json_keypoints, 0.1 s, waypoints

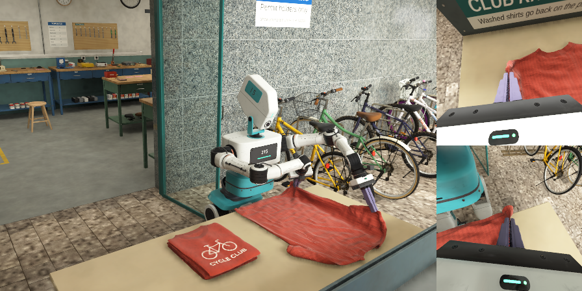R 248 170 873, -50 40 -77, 50 86 12, 3. L 727 197 909, 57 0 -82, 0 -100 0, 4. Base. Camera 1612 -1411 1741, -77 57 -30, 59 81 2
{"right": {"points": [307.9, 122.7, 965.5, 242.3, 160.4, 871.6, 254.0, 180.4, 874.4]}, "left": {"points": [657.8, 196.9, 1007.4, 726.7, 184.8, 909.1, 726.7, 208.4, 909.1]}, "base": [0.0, 0.0, 0.000]}

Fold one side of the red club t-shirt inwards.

{"right": {"points": [307.4, 89.6, 972.4, 242.4, 134.1, 881.3, 252.9, 151.8, 884.9]}, "left": {"points": [663.4, 147.9, 1027.5, 726.6, 137.3, 925.5, 726.6, 159.7, 925.6]}, "base": [0.3, 0.0, 0.000]}
